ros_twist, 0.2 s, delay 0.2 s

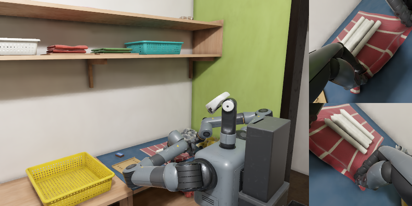R 463 -298 18, 0 -1 -100, 100 -7 0, 0, tips 15 42 124, 24 50 125, 6 49 125, -13 47 121. L 494 -129 19, 0 1 -100, -91 43 0, 0, tips 17 -37 124, 24 -52 125, 6 -51 126, -13 -48 121. Base. Camera -389 834 663, 72 -67 -20, -69 -73 -2

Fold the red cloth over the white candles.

right_twist: {linear: {x: 0.009, y: 0.003, z: 0.018}, angular: {x: 0.00, y: 0.00, z: 0.00}}
right_gripper: {position: 0.000}
right_thumb: {thumb_x: 0.000, thumb_y: 0.000, thumb_z: 0.000}
right_index: {index_x: 0.000, index_y: 0.000, index_z: 0.000}
right_middle: {middle_x: 0.000, middle_y: 0.000, middle_z: 0.000}
right_ring: {ring_x: 0.000, ring_y: 0.000, ring_z: 0.000}
left_twist: {linear: {x: 0.008, y: 0.003, z: 0.014}, angular: {x: 0.00, y: 0.00, z: 0.00}}
left_gripper: {position: 0.000}
left_thumb: {thumb_x: 0.000, thumb_y: 0.000, thumb_z: 0.000}
left_index: {index_x: 0.000, index_y: 0.000, index_z: 0.000}
left_middle: {middle_x: 0.000, middle_y: 0.000, middle_z: 0.000}
left_ring: {ring_x: 0.000, ring_y: 0.000, ring_z: 0.000}
cmd_vel: {linear: {x: 0.000, y: 0.000}, angular: {z: 0.00}}
